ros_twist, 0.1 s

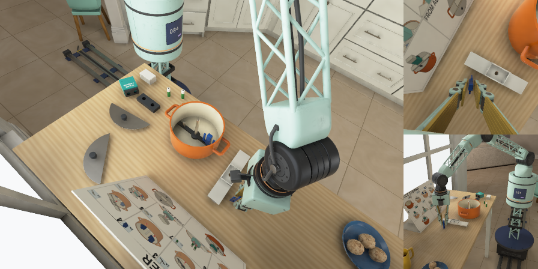R 873 -506 917, 0 0 -100, -37 93 0, 20. Base. Camera 794 -729 1539, -23 45 -86, 78 61 12

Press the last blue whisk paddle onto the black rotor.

twist: {linear: {x: 0.000, y: 0.000, z: 0.000}, angular: {x: 0.00, y: 0.00, z: 0.00}}
gripper: {position: 0.000}
cmd_vel: {linear: {x: 0.000, y: 0.000}, angular: {z: 0.00}}
